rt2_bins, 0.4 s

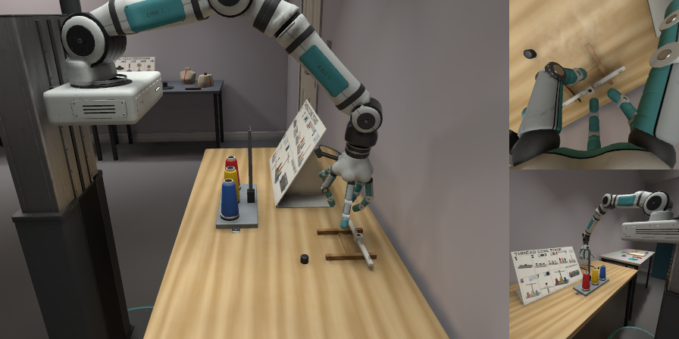R 679 -75 118, -9 15 -98, 99 6 -8, 48, tips 0 -32 146, 113 -37 129, 19 26 146, -19 26 147, -113 -36 129. Base. Camera 420 -960 589, 2 92 -39, 100 -3 -2

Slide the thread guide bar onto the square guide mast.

0 156 108 101 101 112 119 178 128 128 128 128 128 128 128 128 128 128 128 128 128 128 128 128 128 128
